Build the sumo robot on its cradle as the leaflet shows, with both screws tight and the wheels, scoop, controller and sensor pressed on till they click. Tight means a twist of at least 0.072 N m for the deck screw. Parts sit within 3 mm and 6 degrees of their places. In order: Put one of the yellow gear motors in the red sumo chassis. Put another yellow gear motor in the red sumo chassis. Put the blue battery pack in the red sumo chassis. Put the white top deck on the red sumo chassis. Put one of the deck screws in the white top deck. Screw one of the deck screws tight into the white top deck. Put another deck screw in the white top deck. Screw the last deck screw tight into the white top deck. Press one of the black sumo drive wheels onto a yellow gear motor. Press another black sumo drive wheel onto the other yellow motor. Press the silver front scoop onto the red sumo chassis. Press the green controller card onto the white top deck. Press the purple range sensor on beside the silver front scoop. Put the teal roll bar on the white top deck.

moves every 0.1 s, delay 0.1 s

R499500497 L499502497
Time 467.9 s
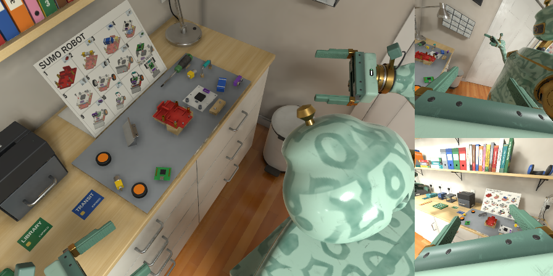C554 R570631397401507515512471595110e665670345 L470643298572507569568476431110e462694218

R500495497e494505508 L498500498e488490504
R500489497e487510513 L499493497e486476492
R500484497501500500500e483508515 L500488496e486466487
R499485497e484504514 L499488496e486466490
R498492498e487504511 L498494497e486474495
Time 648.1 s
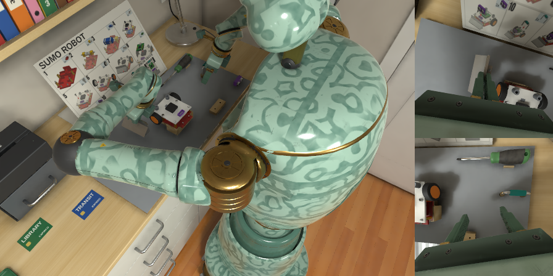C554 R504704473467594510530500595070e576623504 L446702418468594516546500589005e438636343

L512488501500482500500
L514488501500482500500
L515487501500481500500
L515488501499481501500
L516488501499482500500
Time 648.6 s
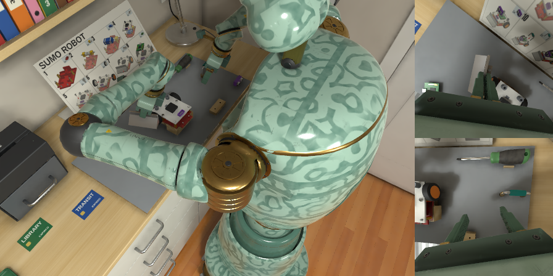C554 R504704473467594510530500595070e576623504 L453696419465594505512500599005e441632352

L517489502500482500500
L518489502500482500500
L519490502500482500500e510488519
L520491502500481500500e511488519
L520493502499481501500
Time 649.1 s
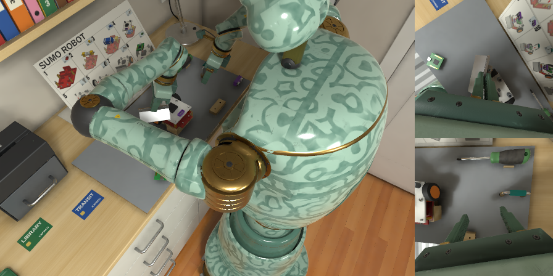C554 R504704473467594510530500595070e576623504 L462690420466594492477500597005e446628362

L521495502499482500500
L522497503500482500500
L523500503500482500500
L523504503500482500500
L524508503500482500500e512506515
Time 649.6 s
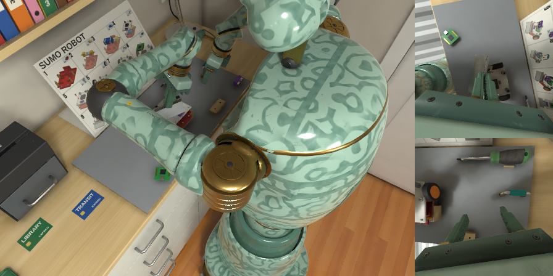C554 R504704473467594510530500595070e576623504 L474688421471594480444500583005e452628371

L524514503500482500500
L523519503500483500500
L520524502500485500500
L517527502500487500500
L512521501500491500500
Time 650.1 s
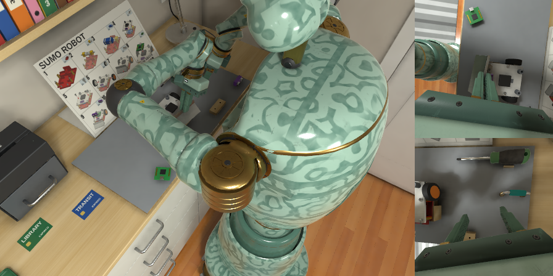C554 R504704473467594510530500595070e576623504 L486697423479593471420501561005e458637379

L506510500
L502501500501499500500
hold
L500499499
L499502500
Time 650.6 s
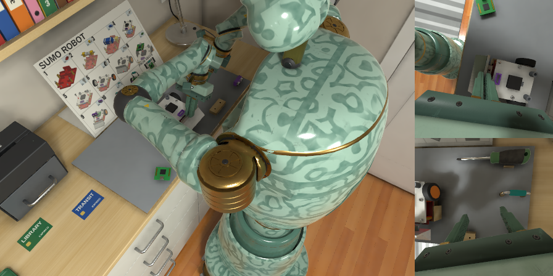C554 R504704473467594510530500595070e576623504 L489703424481594470416500554005e460642380

L497507501500501501500
L497509501
L499508500
L500506500
L500506500
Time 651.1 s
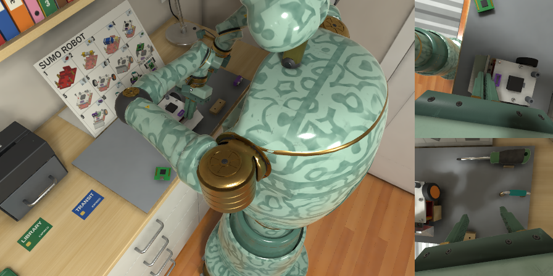C554 R504704473467594510530500595070e576623504 L488707424480593470416500554005e461644380

L500507500
L501509500
L501505500
hold
hold
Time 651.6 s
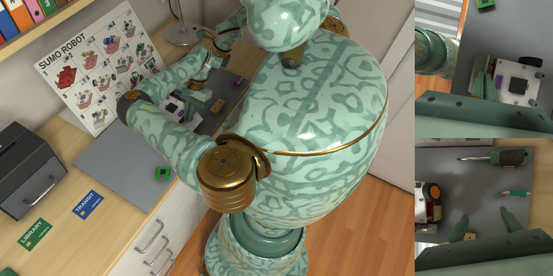C554 R504704473467594510530500595070e576623504 L488710424480593471416499554005e461646380

L501502500
hold
L501501500
L501499500
L501498500
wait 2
L501498500500500500514
